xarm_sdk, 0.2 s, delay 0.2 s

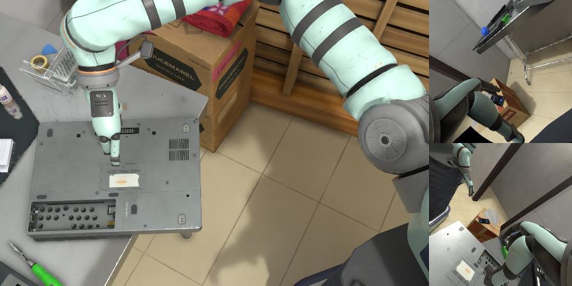R 482 -435 196, 1 5 -100, 29 95 5, 41, tips 13 3 98, 13 76 99, 5 37 62. L 279 -26 -22, 0 0 -100, -100 0 0, 81, tips 13 10 103, 18 -89 104, 3 -89 105. Camera 453 -37 949, -15 -41 -90, -94 34 0
right.set_servo_cartesian([482.2, -435.2, 195.7, 177.3, -0.1, 162.9])
right.set_gripper_position(428)
right.move_thumb(13.0, 3.1, 97.5)
right.move_index(12.9, 75.7, 98.9)
right.move_middle(4.9, 37.0, 61.9)
left.set_servo_cartesian([278.9, -26.2, -22.3, 179.8, 0.2, -90.0])
left.set_gripper_position(850)
left.move_thumb(12.8, 10.3, 103.3)
left.move_index(17.8, -89.0, 104.3)
left.move_middle(3.4, -89.5, 105.3)

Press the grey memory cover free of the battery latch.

right.set_servo_cartesian([482.9, -435.4, 193.8, 177.2, -0.2, 163.0])
right.set_gripper_position(433)
right.move_thumb(12.9, 3.1, 97.5)
right.move_index(13.0, 75.8, 99.1)
right.move_middle(4.9, 37.0, 61.8)
left.set_servo_cartesian([279.1, -26.2, -26.6, 179.7, 0.2, -90.0])
